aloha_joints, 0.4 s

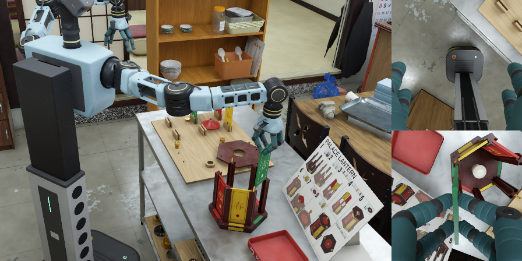R joints 79 113 -74 59 -90 97 47, 148 -761 340, 0 0 -100, 19 98 0, 0, tips 19 -9 129, 19 7 129, -19 7 128, -19 -8 129. L joints 118 32 -95 96 -65 97 -25, 441 92 442, 0 0 -100, 0 -100 0, 112, tips 19 66 131, 19 -66 131, -19 -66 131, -19 66 131. Torso joints 810. Base. Camera -1039 -1109 1126, 76 40 -52, 49 -87 5
[2.065, 0.553, -1.663, 1.682, -1.133, 1.693, -0.433, 1.00, 0.019, 0.066, 0.131, 0.019, -0.066, 0.131, -0.019, -0.066, 0.131, -0.019, 0.066, 0.131, 1.384, 1.974, -1.287, 1.022, -1.565, 1.699, 0.823, 0.00, 0.019, -0.009, 0.129, 0.019, 0.007, 0.129, -0.019, 0.007, 0.128, -0.019, -0.008, 0.129, 0.810, 0.000, 0.000, 0.000]

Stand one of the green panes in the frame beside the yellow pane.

[2.066, 0.552, -1.662, 1.681, -1.133, 1.693, -0.434, 1.00, 0.019, 0.066, 0.131, 0.019, -0.066, 0.131, -0.019, -0.066, 0.131, -0.019, 0.066, 0.131, 1.470, 1.983, -1.571, 1.056, -1.488, 1.507, 0.835, 0.00, 0.019, 0.000, 0.125, 0.019, -0.010, 0.119, -0.019, -0.010, 0.119, -0.019, 0.009, 0.119, 0.810, 0.000, 0.000, 0.000]
